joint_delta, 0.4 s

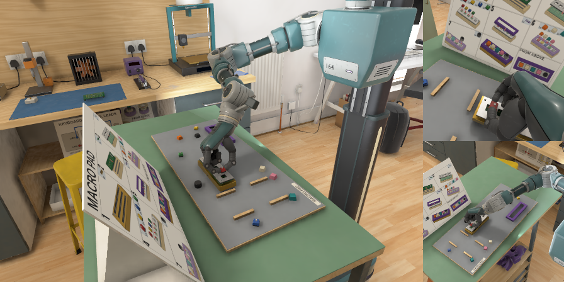R joints 71 29 -87 102 37 -58 91, 569 77 51, 1 40 -92, 100 1 1, 3, tips 18 33 107, 18 58 108, 7 43 68, -10 41 60, -21 40 54. Torso joints 706. Base. Camera 846 636 501, -36 -80 -49, -90 44 -6

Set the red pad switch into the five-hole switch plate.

R497483491492476482504497t500502499i501496498m500500500r500500500l500500500 B500500500
